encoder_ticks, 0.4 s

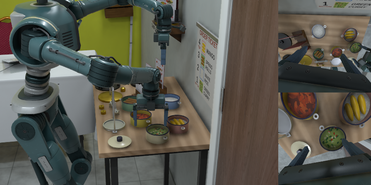R joints 81 35 -105 94 -99 70 -30, 462 -152 77, 0 1 -100, 100 3 0, 110. L joints 106 26 -107 83 -74 82 -128, 518 117 266, 0 -1 -100, -3 -100 1, 110. Torso joints 458. Base. Camera 463 -1502 812, -3 91 -41, 100 3 -1
2970,2448,856,3118,924,2850,1702,110,3258,2344,830,2993,1208,2984,592,110,458,0,0,2048

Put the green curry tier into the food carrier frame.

2964,2405,868,3022,949,2857,1645,110,3258,2344,830,2994,1208,2984,593,110,458,0,0,2048
